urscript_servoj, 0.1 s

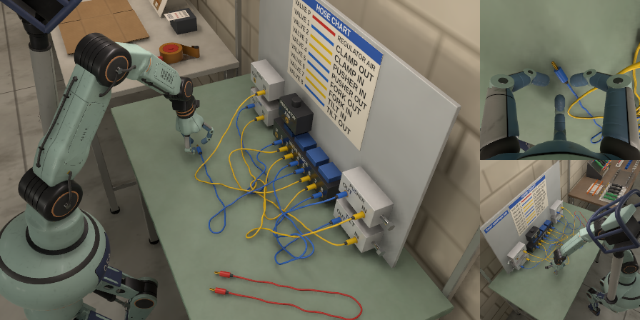R joints -51 24 110 156 -35 -67, 312 369 33, 16 4 -99, 71 -70 9, 36, tips 0 -26 133, 22 13 132, -23 13 132. Torso joints 221. Base. Camera 447 -811 1105, 1 72 -70, 100 -2 0
servoj([-0.8911, 0.4126, 1.9119, 2.7248, -0.6135, -1.1676])
rq_move(191)
set_thumb([0.000, -0.026, 0.133])
set_index([0.022, 0.013, 0.132])
set_middle([-0.023, 0.013, 0.132])
set_torso([0.221])
set_base([0.000, 0.000, 0.0000])

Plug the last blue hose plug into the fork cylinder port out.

servoj([-0.8902, 0.4179, 1.9139, 2.7203, -0.6057, -1.1637])
set_middle([-0.022, 0.013, 0.133])
set_base([0.000, 0.000, 0.0001])
